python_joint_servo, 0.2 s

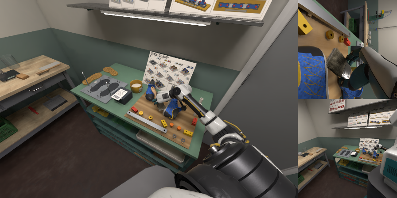R joints 7 47 100 76 -60 -88, 505 -386 88, 59 -13 -80, 22 98 0, 45, tips 15 16 124, 24 76 125, 6 77 126, -10 43 56, -22 42 51. Torso joints 415. Base. Head -30 45. Camera 64 -45 670, 61 -35 -71, -50 -87 0
arm.servo_j([0.116, 0.818, 1.738, 1.321, -1.052, -1.532])
arm.gripper.move(0.045)
arm.move_thumb(0.015, 0.016, 0.124)
arm.move_index(0.024, 0.076, 0.125)
arm.move_middle(0.006, 0.077, 0.126)
arm.move_ring(-0.010, 0.043, 0.056)
arm.move_little(-0.022, 0.042, 0.051)
torso.move(0.415)
base.move(0.000, 0.000, 0.000)
head.move(-0.524, 0.785)

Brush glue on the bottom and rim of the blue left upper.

arm.servo_j([0.065, 0.858, 1.761, 1.359, -1.004, -1.537])
arm.gripper.move(0.028)
arm.move_thumb(0.018, 0.047, 0.116)
arm.move_index(0.023, 0.061, 0.122)
arm.move_middle(0.006, 0.060, 0.119)
arm.move_little(-0.021, 0.041, 0.052)
head.move(-0.522, 0.784)
